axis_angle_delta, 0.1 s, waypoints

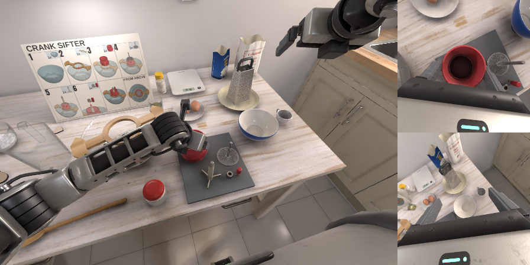R 433 -376 342, 65 -27 -71, -38 -93 0, 110. L 441 -94 75, 40 -34 -85, -64 -77 0, 86. Base. Head -16 50. Camera 114 -21 519, 62 -17 -76, -27 -96 0

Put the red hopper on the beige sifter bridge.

right position: 0.0 0.1 0.1; rotation: -0.04 0.02 1.00 0.5
left position: 0.0 0.0 2.6; rotation: 0.07 -0.96 0.29 0.4; gripper: 7.6
base: 0.0 0.0 0.0
head: 0.5 -0.1
